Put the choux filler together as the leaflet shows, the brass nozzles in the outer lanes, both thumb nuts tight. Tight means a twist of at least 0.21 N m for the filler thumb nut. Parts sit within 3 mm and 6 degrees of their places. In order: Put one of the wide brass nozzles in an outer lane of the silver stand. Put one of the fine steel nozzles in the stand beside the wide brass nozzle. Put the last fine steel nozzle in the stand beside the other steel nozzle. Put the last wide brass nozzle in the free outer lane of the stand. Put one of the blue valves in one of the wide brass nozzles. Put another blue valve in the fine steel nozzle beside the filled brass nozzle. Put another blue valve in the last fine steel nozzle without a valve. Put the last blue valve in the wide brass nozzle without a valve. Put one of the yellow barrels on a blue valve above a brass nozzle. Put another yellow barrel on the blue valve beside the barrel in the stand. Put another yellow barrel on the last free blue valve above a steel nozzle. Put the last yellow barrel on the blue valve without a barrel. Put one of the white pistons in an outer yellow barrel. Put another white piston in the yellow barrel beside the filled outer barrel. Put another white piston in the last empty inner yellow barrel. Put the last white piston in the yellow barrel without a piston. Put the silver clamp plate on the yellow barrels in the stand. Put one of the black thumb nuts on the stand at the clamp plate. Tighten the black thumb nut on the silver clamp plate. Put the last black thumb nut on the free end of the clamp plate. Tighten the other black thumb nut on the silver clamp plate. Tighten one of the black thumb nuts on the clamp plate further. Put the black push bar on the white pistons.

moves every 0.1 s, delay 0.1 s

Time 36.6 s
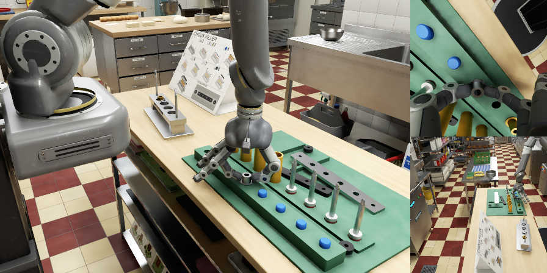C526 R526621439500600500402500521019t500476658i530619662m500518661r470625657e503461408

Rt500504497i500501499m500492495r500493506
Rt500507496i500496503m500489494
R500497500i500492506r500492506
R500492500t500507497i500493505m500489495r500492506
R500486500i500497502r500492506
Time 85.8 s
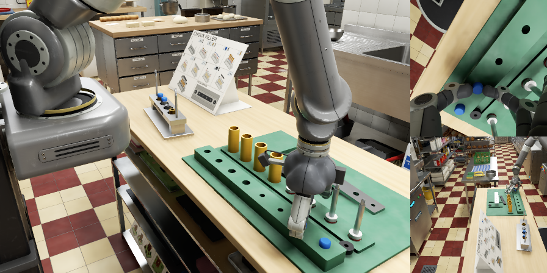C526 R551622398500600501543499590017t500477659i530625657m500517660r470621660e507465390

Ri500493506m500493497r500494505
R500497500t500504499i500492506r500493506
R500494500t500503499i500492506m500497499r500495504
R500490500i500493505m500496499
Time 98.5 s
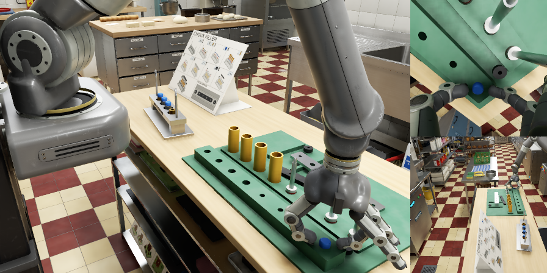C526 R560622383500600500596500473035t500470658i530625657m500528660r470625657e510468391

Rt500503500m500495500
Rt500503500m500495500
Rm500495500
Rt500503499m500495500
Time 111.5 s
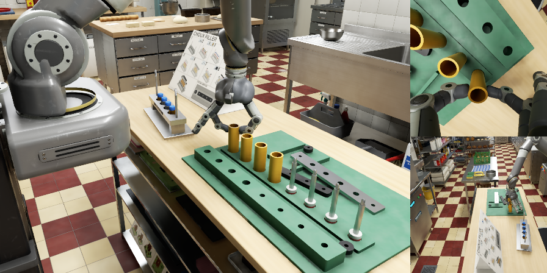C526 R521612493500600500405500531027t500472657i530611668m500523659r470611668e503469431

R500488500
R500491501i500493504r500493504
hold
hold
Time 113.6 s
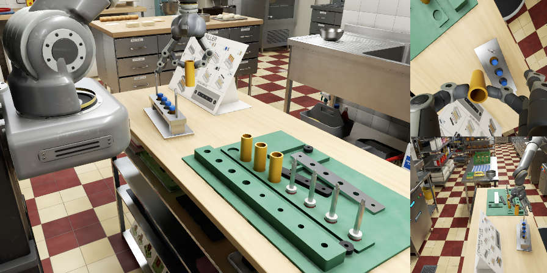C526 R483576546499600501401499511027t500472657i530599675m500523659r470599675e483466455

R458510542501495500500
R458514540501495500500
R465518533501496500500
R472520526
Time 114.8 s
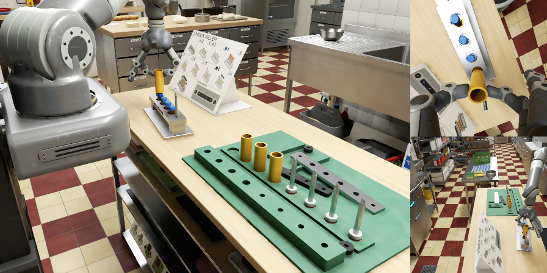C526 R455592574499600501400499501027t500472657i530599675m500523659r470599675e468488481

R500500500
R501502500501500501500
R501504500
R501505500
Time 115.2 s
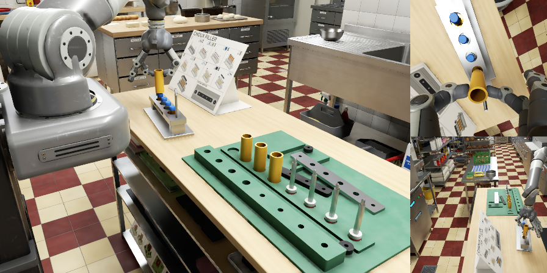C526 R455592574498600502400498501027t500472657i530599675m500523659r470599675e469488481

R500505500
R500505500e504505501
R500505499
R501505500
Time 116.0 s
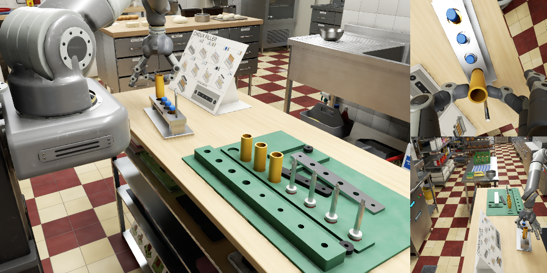C526 R455597574498600502400498501027t500472657i530599675m500523659r470599675e470491482

R500505500
R500506500
R500505500
R500505500
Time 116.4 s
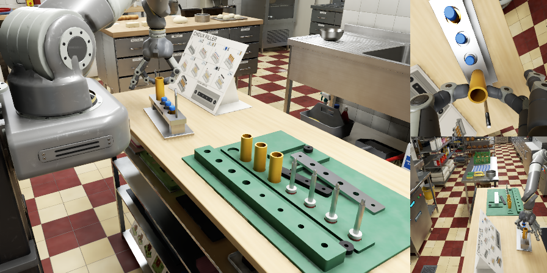C526 R455600574498600502400498501027t500472657i530599675m500523659r470599675e470493482

R500504500
R500503500
hold
hold
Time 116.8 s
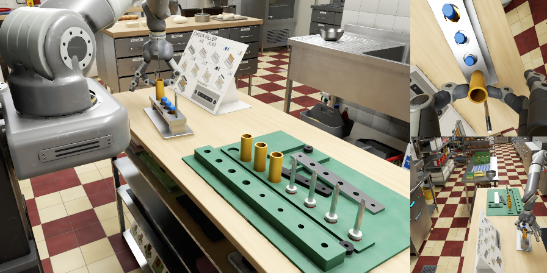C526 R455602574498600502400498501027t500472657i530599675m500523659r470599675e470494483

hold
Rt500506498m500490496
R500500499500501500500t500499500m500499500
R500500499500500500500t500498500m500501500
R500498500t500497500m500502500
R500493500t500497500m500503499
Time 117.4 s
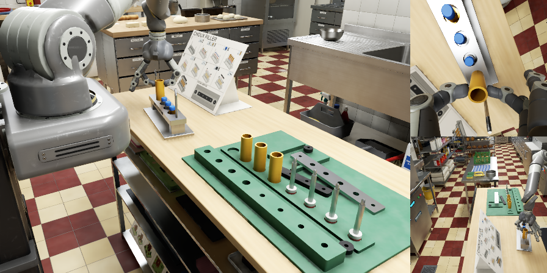C526 R455602574498600502400498501030t500471657i530599675m500524660r470599675e470494483

R500487500t500492502i500507496m500509500r500507496
R500482499t500493501i500515491m500509500r500515491
R500479499t500495500i500516490r500516490
R502480497t500499499i500515490r500515490
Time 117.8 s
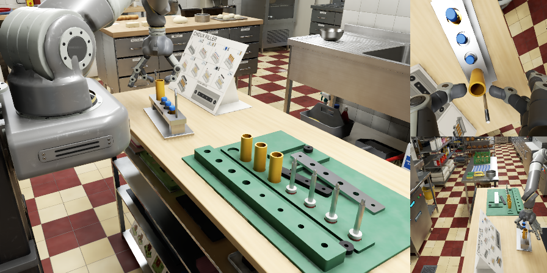C526 R455597574498600502400498501043t500465658i530605672m500531660r470605672e470491481

R506482493i500512491r500512490
R513482484499501500500i500509492r500509492
R520480475499502500500i500506495
R527481465500503500500i500504497r500503497
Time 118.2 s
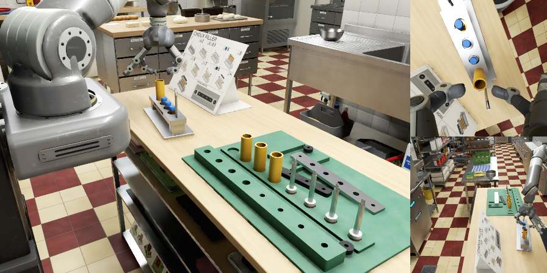C526 R458588570498600502400498502047t500464657i530621660m500534660r470619662e472484477

R533484457500503500500i500505496r500506495
R536489453499504500500i500502498
R537493452499505500500e520476462
R538497452499505500500i500500499
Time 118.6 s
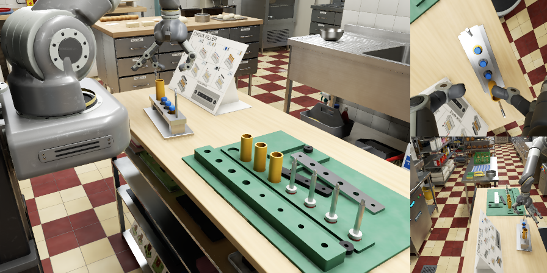C526 R472581552499600503400499507047t500464657i530625657m500534660r470621660e480470462

R538499451499505500500i500503497
R538501451498505500500
R538504452498505500500
R538507453499505500500
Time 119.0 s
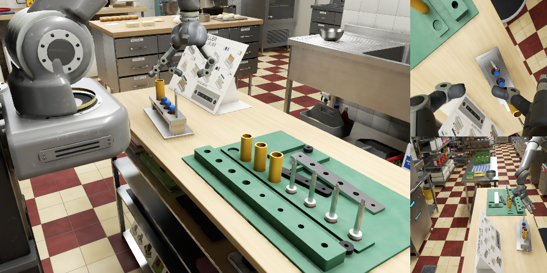C526 R489581530499600502401499514047t500464657i530622660m500534660r470624657e486460444

R538508453499505500500
R538510452499505500500
R538513453499505500500
R538516454499504500500
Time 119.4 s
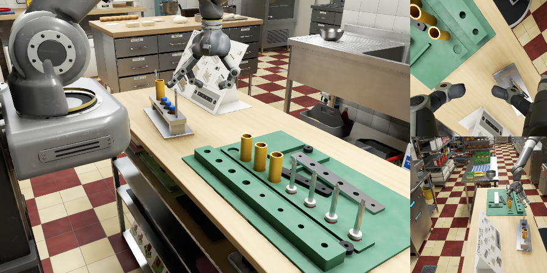C526 R506584509499600501402499522047t500464657i530623659m500534660r470624657e490456431

R537518455499504500500
R535522458499504500500
R531525462499503499500
R523527471499502499500
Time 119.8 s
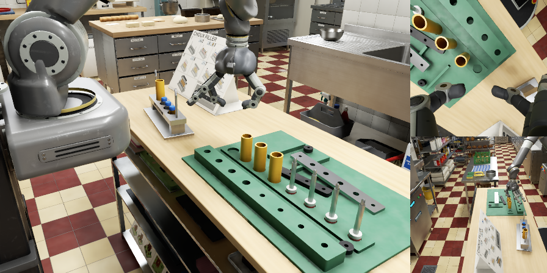C526 R522593489499600501404499528047t500464657i530623659m500534660r470624657e496457421

R515526481
R508522491500501500500
R503515498
R500508500
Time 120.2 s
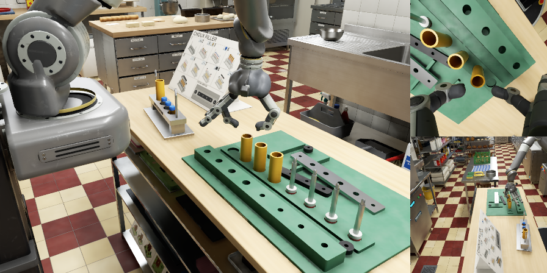C526 R530604480499600500405499530047t500464657i530623659m500534660r470624657e502462419

hold
hold
hold
R499503499500500499500
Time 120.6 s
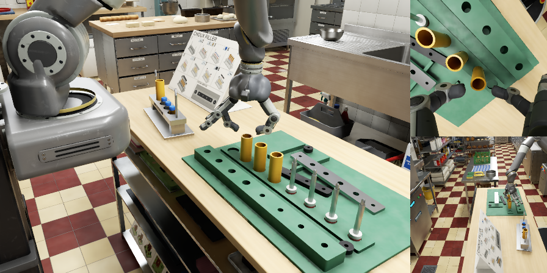C526 R530606480499600500405499530047t500464657i530623659m500534660r470624657e503463420

R498508499
R499513500
R500516500
R500515499
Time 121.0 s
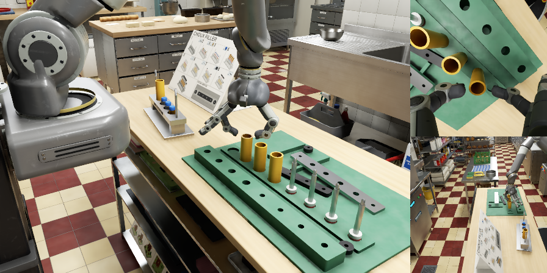C526 R530611479500600500405500530047t500464657i530623659m500534660r470624657e504465421

R500510500
R500505500
R500501500
hold
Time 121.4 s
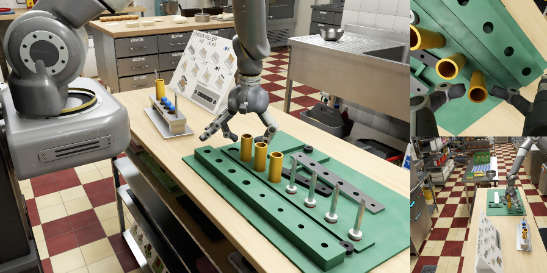C526 R530615479500600500405500531047t500464657i530623659m500534660r470624657e506467423

hold
Rt500503500i500502498m500496500
Rt500504500m500495500
Rm500495500
Rt500506500m500495500
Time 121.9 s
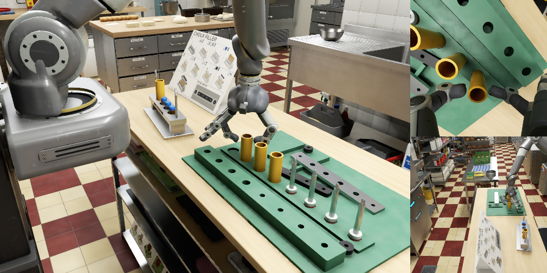C526 R530614479500600500405500530041t500466657i530622660m500531660r470624657e506467423

Rm500495500
Rt500504500m500495500
Rt500503500m500495500
Rt500498500m500499500
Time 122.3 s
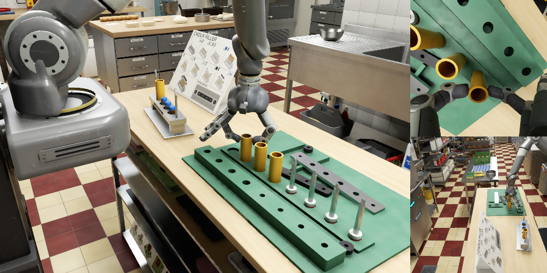C526 R530614479500600500405500530032t500471658i530622660m500526660r470624657e506467423

Rt500502498i500502499m500494497r500499501
Rt500507497i500498502m500487494r500495504
Rt500512495i500494505m500482491r500491507
R500497500i500492506r500492507
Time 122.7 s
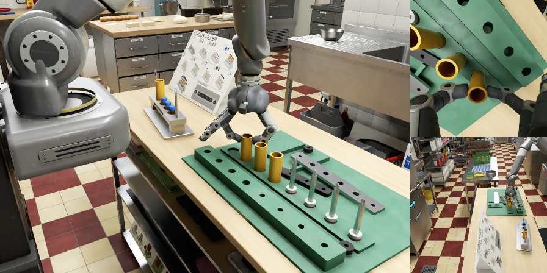C526 R530614479500600500405500530028t500471657i530621660m500523659r470621660e506467423

R500493500t500512495i500491507m500483492r500492506
R500489500500501500500i500492506r500492506
R500487500i500492505r500492505
R499489500i500495504m500482492r500492505
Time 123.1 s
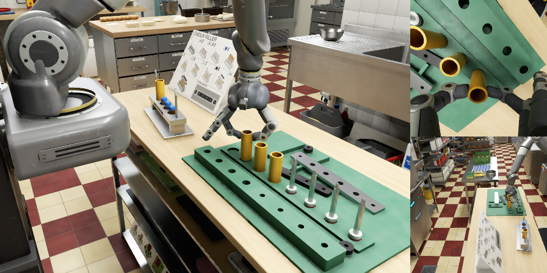C526 R530611479500600500405500531027t500472657i530611668m500523659r470611668e504466422

R500492500r500493504
R500495500t500511496i500496502r500492504
Ri500497501e502501497
R500500500i500498501r500494503
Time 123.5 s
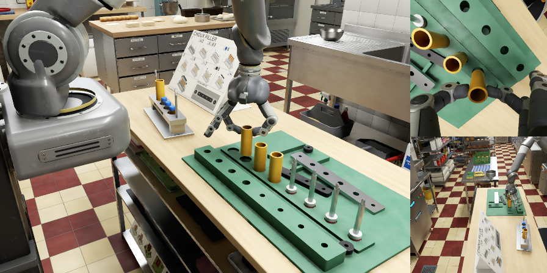C526 R529608479500600500405500531027t500472657i530605672m500523659r470602673e503463421

Ri500496502r500494503
R500499500i500494503
R499494501i500495502
R498488503500499500500i500496502
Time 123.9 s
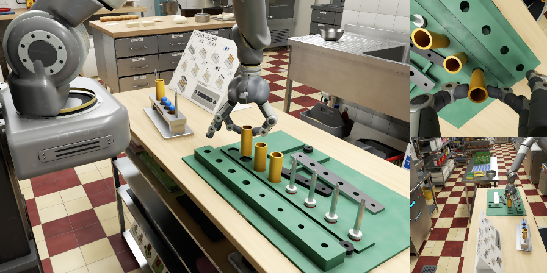C526 R530607479500600500405500531027t500473657i530600674m500523659r470596676e503464420

R494481509i500496502
R490475516500499500500
R484470526500498500500
R478469533500497500500
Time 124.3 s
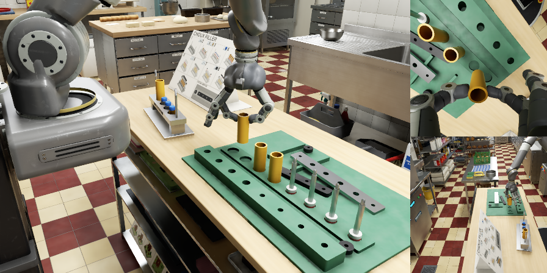C526 R526598485501600500404500530027t500473657i530596676m500523659r470595676e499460420

R472470539500496500500
R468472542500496501500
R467476543500496501500
R465479544500495500500
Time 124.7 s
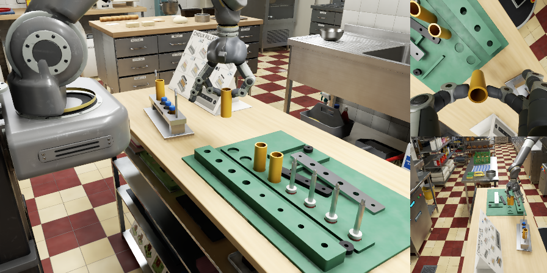C526 R513585503500600500403500524027t500473657i530596676m500523659r470595676e492456426

R463483544500495500500
R462486544500495501500
R462490544501494501500
R461494544501494500500
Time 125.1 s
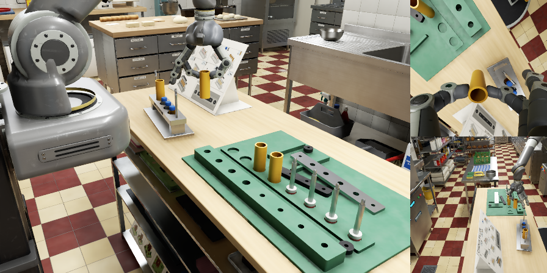C526 R497578522499600500401499516027t500473657i530596676m500523659r470595676e487457437

R460497544501495500500
R459500544501495500500
R459505544501495500500
R460509543501496500500
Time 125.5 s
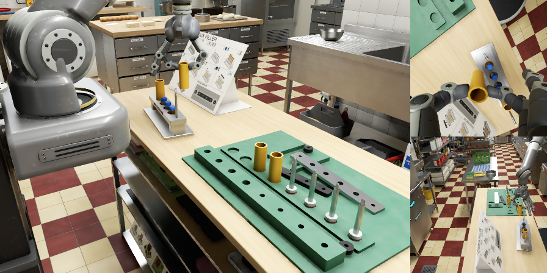C526 R479577542500600501400499508027t500473657i530596676m500523659r470595676e483463451

R463514540501496500500
R467519535501496500500e490528532
R476522526e493526526
R485523517501499500500e494520519
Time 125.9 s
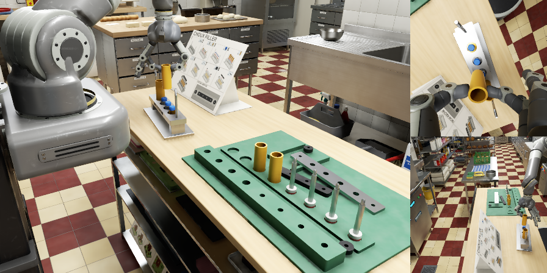C526 R463584559499600501400499502027t500473657i530596676m500523659r470595676e477474467

R494519508
R499514502
R501507500
hold
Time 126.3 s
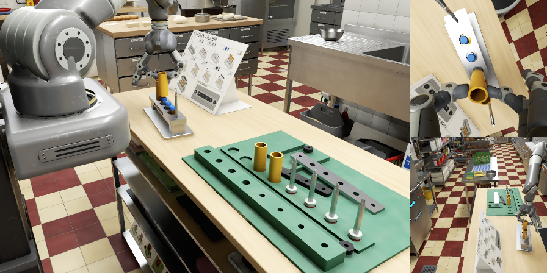C526 R460592563499600501400499502027t500473657i530595676m500523659r470595676e475481473

hold
hold
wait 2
R501499499
hold
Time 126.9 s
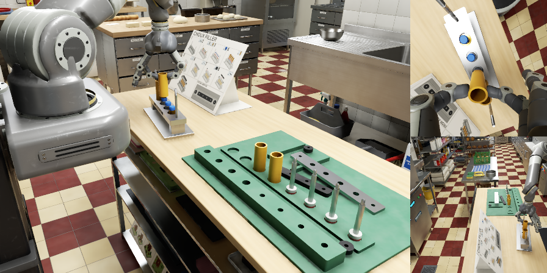C526 R460592563499600502400499502027t500473657i530595676m500523659r470595676e475481473

hold
hold
hold
R499502499
R499504499499500501500
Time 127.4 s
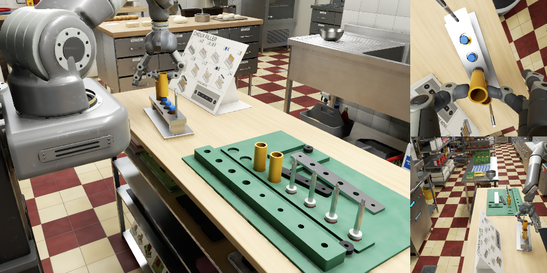C526 R460592563499600502400499502027t500473657i530596676m500523659r470595676e475481473

R500505499
R501505500
R500504500
R500504500
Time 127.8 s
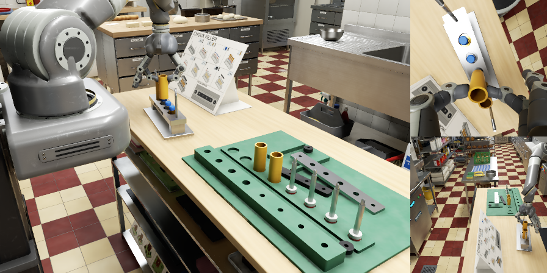C526 R460594562498600501400498502027t500473657i530595676m500523659r470595676e476482474

R500505499
R500505499
R500505500
R500505500
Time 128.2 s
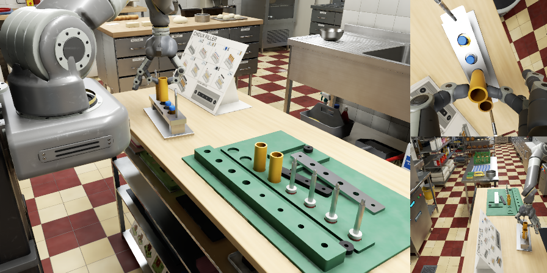C526 R460596562498600501400498502027t500473657i530596676m500523659r470595676e476483474

R500505500
R500504500
R500504500
R500504500
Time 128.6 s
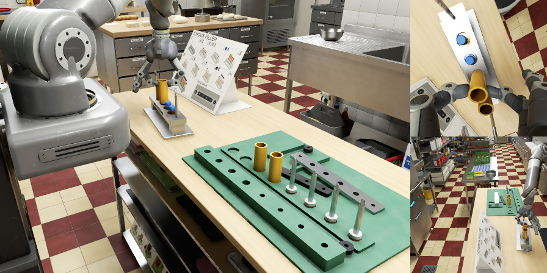C526 R460599562498600501400498502027t500473657i530596676m500523659r470595676e476484475

R500505500
R500505499
R500505499
R500504500
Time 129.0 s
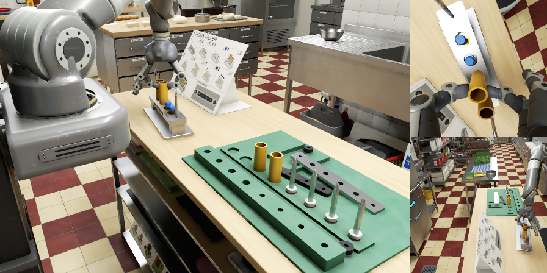C526 R460601562498600501400498502027t500473657i530596676m500523659r470595676e476485476

R500502500
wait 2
R500500500t500506498m500490496
Rt500500499m500499500
Rt500498500m500501500
R500499500t500497500m500502500
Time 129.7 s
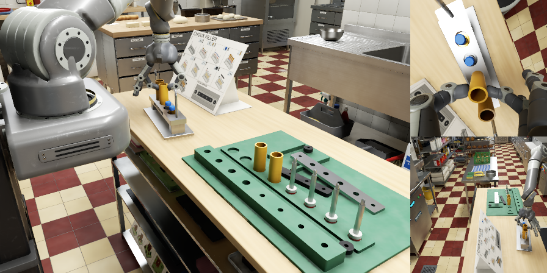C526 R460602562498600501400498502028t500472657i530596676m500523660r470595676e476486476

R500495500t500496500m500503499
R500489500t500492500i500508496m500509500r500508496
R500482499t500493501i500517490m500509500r500517491
R501479499t500496501i500517490r500517490
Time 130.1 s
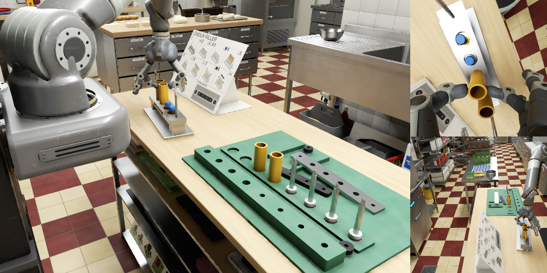C526 R460599563498600501400498502036t500468657i530597676m500527659r470596676e476485475

R502480498i500516489r500516489
R504483495i500514489r500513490
R511483487i500511491r500511491
R518482478500501500500i500507494r500507494
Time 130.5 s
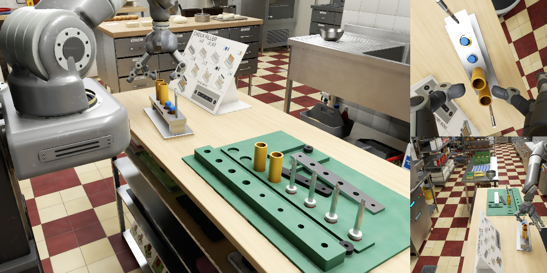C526 R461591561499600501400498501047t500464658i530617663m500534660r470617663e476480472

R525483469500502500500r500504497
R530486462500503500500i500502499r500502498
R534490458499504500500
R537494456499504500500
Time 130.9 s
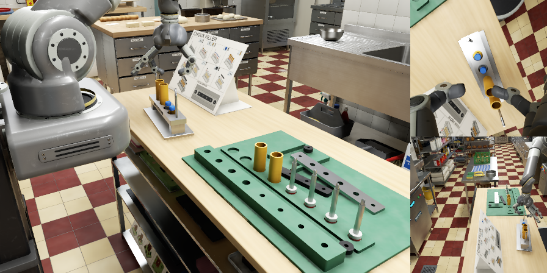C526 R471584548499600502400499504048t500464658i530624657m500534660r470625656e481469460

R537497455499504500500r500504496e516483464
R537499454499505500500r500505496e514485465
R537502454499505500500
R536503455499504500500r500504496
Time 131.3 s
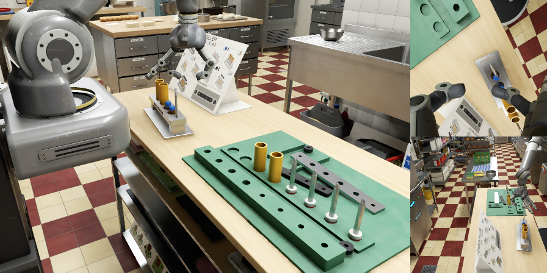C526 R488582528499600501401499511048t500464658i530625657m500534660r470621660e487460444

R536505456499504500500r500501499
R537506455499505500500
R537508455499505500500
R536509455499505500500
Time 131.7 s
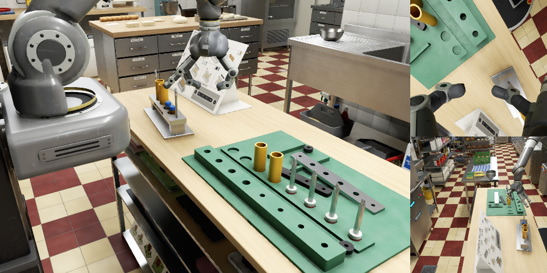C526 R504584508499600501402499518048t500464658i530625657m500534660r470625657e490455430

R535511456500504500500
R536512456500504500500
R536514456499504500500
R535517457499504499500
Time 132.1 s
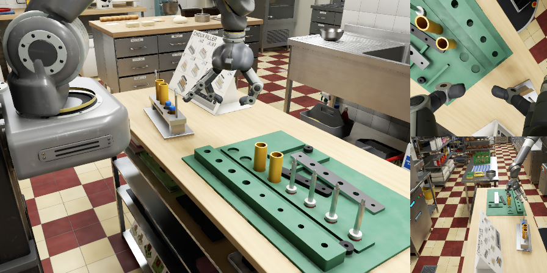C526 R520589488499600501403499524048t500464658i530625657m500534660r470625657e494454418

R532519460499504499500
R528520465
R521522475500502500500
R513523483
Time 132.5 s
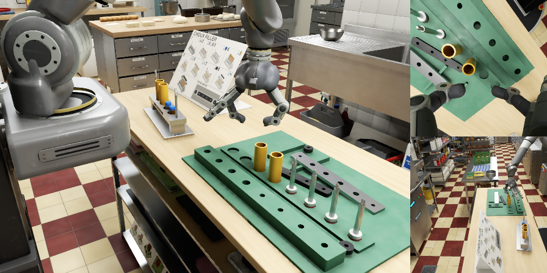C526 R535597470500600500404500529048t500464658i530625657m500534660r470625657e499458411

R506519492
R501513498
R499506501
hold
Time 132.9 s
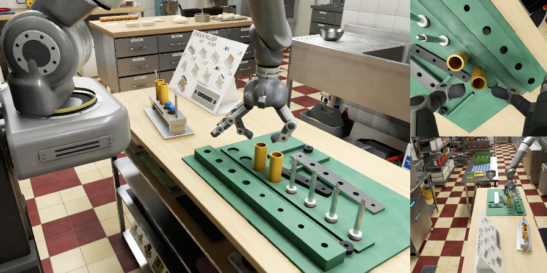C526 R538606466499600500405499530048t500464658i530625657m500534660r470624657e504462410

R500500499
hold
R500501500
R500503499
